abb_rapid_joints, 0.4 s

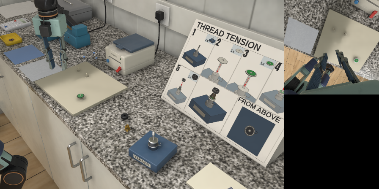R joints -8 27 26 122 -19 35 -25, 379 202 95, 0 0 -100, 95 -32 0, 36. Torso joints 379. Base. Camera 551 -778 621, 12 81 -58, 99 -15 0
MoveAbsJ [-7.9,26.7,25.6,121.8,-19.2,35.4,-24.6], vmax, fine, tool0;
g_MoveTo 35.6;
Set_torso [378.6];
Set_base [0.0,0.0,0.0];

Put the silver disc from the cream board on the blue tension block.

MoveAbsJ [5.5,28.8,26.0,118.8,-21.0,36.8,-36.9], vmax, fine, tool0;
